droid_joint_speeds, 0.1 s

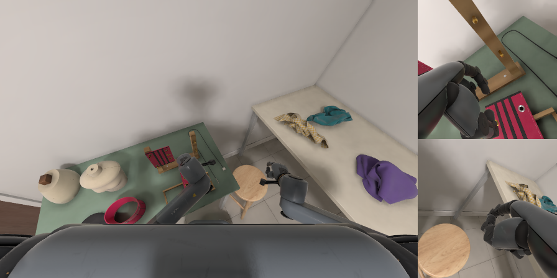R joints -19 69 -44 126 -14 -56 94, 355 -295 908, -1 0 -100, 95 -31 0, 0, tips 35 77 95, 29 110 121, 6 40 65, -13 38 59. L joints -10 13 -47 108 -32 -85 77, 403 97 909, -4 -1 -100, -86 -51 4, 15, tips 17 -24 108, 26 -68 109, 6 -44 75, -13 -40 66. Torso joints 833. Head 0 56. Camera 121 0 1576, 56 0 -83, 0 -100 0

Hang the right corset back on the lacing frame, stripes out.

[-0.01, 0.00, 0.00, 0.00, -0.01, 0.01, 0.01, 1.00, 0.000, 0.000, 0.000, 0.000, 0.000, 0.000, 0.000, 0.000, 0.000, 0.000, 0.000, 0.000, 0.00, 0.00, 0.01, -0.16, -0.01, 0.14, 0.07, 0.84, 0.000, 0.000, 0.000, 0.000, 0.000, 0.000, 0.000, 0.000, 0.000, 0.000, 0.000, 0.000, 0.000, 0.00, 0.00]
